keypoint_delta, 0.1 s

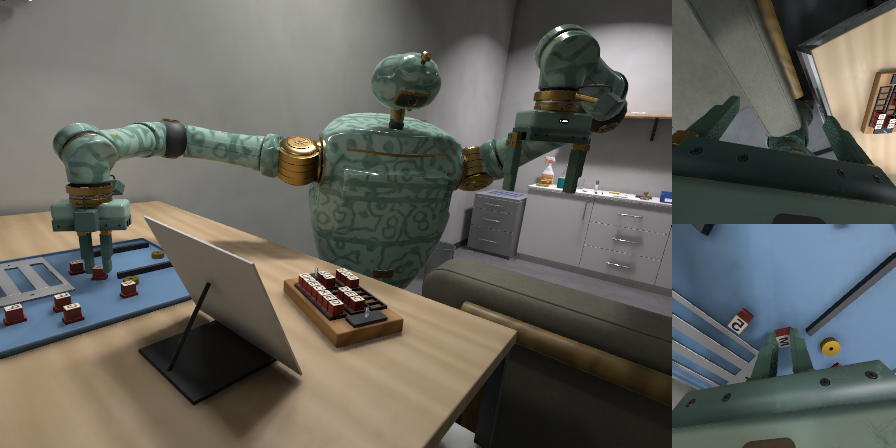R -421 270 650, 1 100 1, 96 -1 28, 17. L 358 69 645, 0 100 0, -98 0 -19, 110. Base. Camera 301, 2 24 97, 100 -6 0

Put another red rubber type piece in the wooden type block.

R500495500504500502496501499 L500500500 B500500500
